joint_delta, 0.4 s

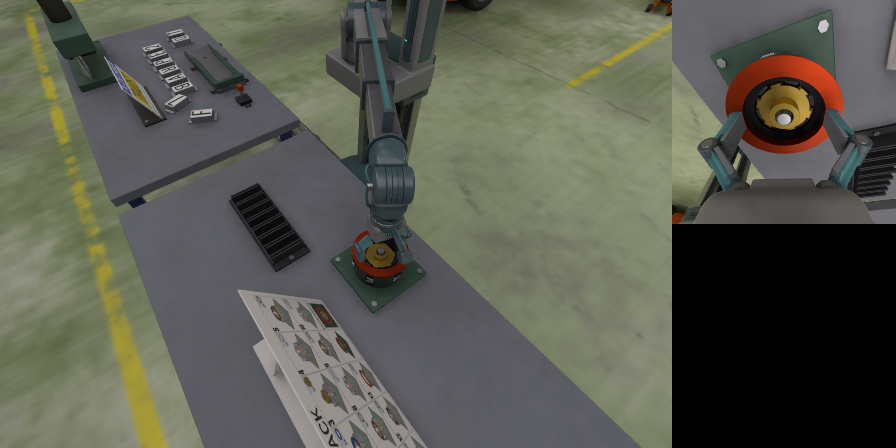R joints -54 94 209 209 0 -94 159, 559 714 86, 0 1 -100, 97 -25 0, 96. Torso joints 599. Base. Camera 862 976 735, -33 -49 -81, -82 58 -2

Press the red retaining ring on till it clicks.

R501486501501502511499499 T499 B500500500
